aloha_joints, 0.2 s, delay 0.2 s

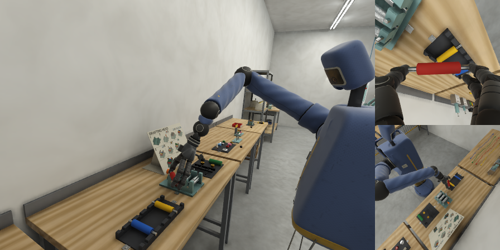R joints 118 6 -112 113 -44 -3 57, 663 263 1015, 26 38 -88, -78 63 4, 131, tips 0 -77 177, 15 79 177, -15 74 179. Torso joints 657. Base. Camera 125 909 1455, 58 -79 -21, -80 -60 5
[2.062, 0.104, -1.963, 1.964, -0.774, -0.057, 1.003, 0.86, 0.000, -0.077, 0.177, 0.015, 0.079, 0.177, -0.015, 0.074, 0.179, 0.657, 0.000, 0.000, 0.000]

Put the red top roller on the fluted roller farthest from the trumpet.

[2.135, 0.123, -2.016, 2.151, -0.990, -0.302, 1.634, 0.76, 0.000, -0.062, 0.179, 0.015, 0.055, 0.180, -0.015, 0.074, 0.179, 0.657, 0.000, 0.000, 0.000]
